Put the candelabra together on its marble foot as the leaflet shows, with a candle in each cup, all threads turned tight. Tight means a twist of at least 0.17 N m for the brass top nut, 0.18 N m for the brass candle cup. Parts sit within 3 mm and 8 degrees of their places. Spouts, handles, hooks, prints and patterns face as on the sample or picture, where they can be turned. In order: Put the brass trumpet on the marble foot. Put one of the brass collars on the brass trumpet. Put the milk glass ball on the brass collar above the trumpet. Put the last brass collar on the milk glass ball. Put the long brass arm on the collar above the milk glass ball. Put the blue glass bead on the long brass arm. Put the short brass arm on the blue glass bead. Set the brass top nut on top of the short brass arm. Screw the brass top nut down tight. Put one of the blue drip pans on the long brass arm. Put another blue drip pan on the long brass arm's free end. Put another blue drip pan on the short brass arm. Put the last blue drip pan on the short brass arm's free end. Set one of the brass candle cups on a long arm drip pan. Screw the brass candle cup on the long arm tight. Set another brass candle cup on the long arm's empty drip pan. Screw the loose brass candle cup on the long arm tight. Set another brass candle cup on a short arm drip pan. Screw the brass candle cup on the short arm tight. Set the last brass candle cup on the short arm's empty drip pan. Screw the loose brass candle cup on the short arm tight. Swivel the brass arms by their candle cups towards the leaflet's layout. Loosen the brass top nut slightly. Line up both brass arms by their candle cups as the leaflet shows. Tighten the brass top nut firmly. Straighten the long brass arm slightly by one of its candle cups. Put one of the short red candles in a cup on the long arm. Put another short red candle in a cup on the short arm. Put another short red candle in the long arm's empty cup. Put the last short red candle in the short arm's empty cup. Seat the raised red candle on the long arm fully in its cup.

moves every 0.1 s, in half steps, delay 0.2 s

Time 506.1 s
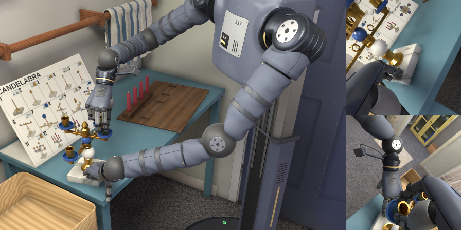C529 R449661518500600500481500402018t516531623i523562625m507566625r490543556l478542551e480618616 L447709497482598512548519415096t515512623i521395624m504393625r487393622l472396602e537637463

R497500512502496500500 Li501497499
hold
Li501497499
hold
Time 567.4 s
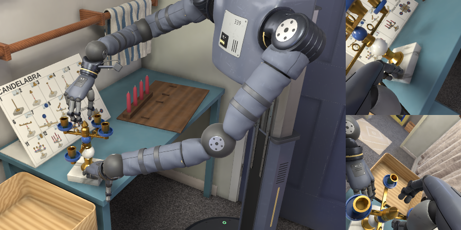C529 R431656523500600500452500412039t515520624i523574625m506574625r490540566l479539559e474609618 L447709497483598510549517415096t515512623i522394624m504393625r487393622l472396602e536637462

R498494498500502498500
R497484492500506498500
R494482477500518500500
R491488459500532500500
R487500441500544500500
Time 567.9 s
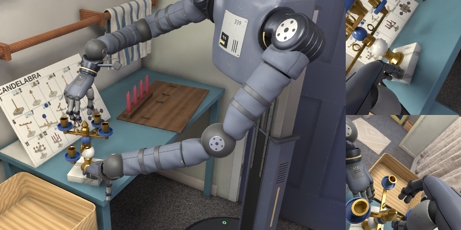C529 R430654522500600500448500414039t515520624i523574625m506574625r490540566l479539559e473609617 L447709497483598510549517415096t515512623i522394624m504394626r487393622l472396602e536637462

R484510427502556500500
R484520423502558500500 Lm500504500
R484528427500552500500
R487532441500538502500
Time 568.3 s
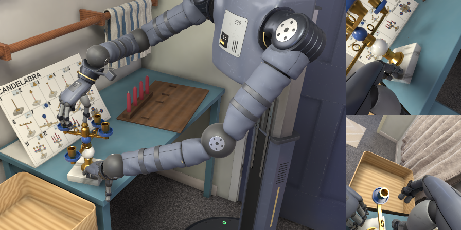C529 R428654511501600500425501434039t515520624i523574625m506574625r490540566l479539559e471615603 L447709497483598510549517415096t515512623i522394624m504394626r487393622l472396602e536637462

R491528461500522502500
R495520482500510500500
R498510494
hold
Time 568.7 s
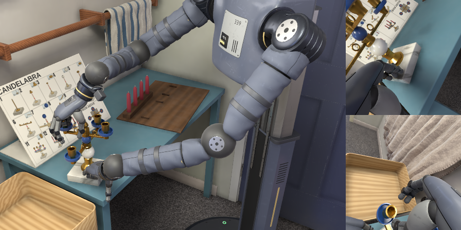C529 R425660497501600500409501460039t515520624i523574625m506574625r490540566l479539559e471621585 L447709497483598510549517415096t515512623i522394624m504393625r487393622l472396602e536637462

hold
R500512498500500502500 Lm501505502
R500524498e502504500
R500528498
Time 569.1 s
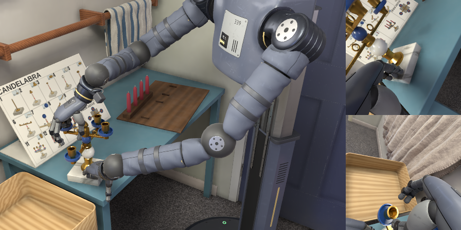C529 R425661497501600500408500460039t515520624i523574625m506574625r490540566l479539559e472621584 L447709497483598510549517415096t515512623i522394624m504393625r487393622l472396602e536637462

R498526500
R500526500
R500524500
R500520500
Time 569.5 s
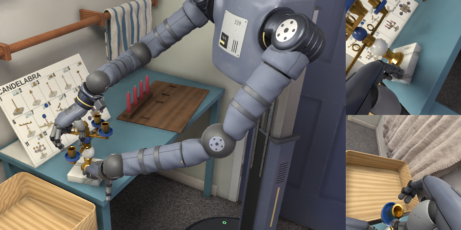C529 R425667496500600500408500460039t515520624i523574625m506574625r490540566l479539559e473623584 L447709497483598510549517415096t515512623i522394624m504394626r487393622l472396602e536637462

R500516500
hold
hold
hold
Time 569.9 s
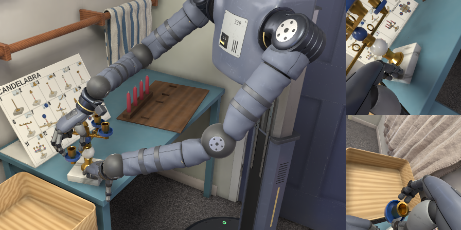C529 R425671496500600500408500460039t515520624i523574625m506574625r490540566l479539559e474624583 L447709497483598510549517415096t515512623i522394624m504394626r487393622l472396602e536637462

Lm501504501
R498502500
R498500502
hold
R498500500 Lm501504500
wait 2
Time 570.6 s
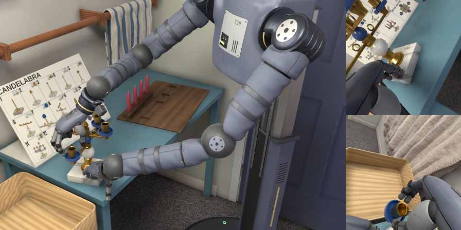C529 R425671496500600500408500460039t515520624i523574625m506574625r490540566l479539559e474624584 L447709497483598510549517415096t515512623i522394624m504394626r487393622l472396602e536637462

Rt500504500i500496500m500496500 L502510498
R500500500502498500500i500495500 L502512498
Rt500504500i500495500m500496500 L502516498
R498500500500502500500t500504500i500495500m500496500 L502518498i499501500m500505502
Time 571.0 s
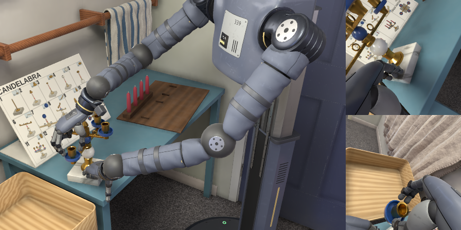C529 R425671496500600500408500460035t515522624i523572625m506572625r490540566l479539559e474624583 L447709497483598510549517415096t515512623i522394624m504393624r487393622l472396602e536637462

Ri500495500m500496500
R498502500500502500500t500503500i500495500m500496500
Rt500504500i500495500m500496500 Li500503501
Rt500499500i500497500m500496500
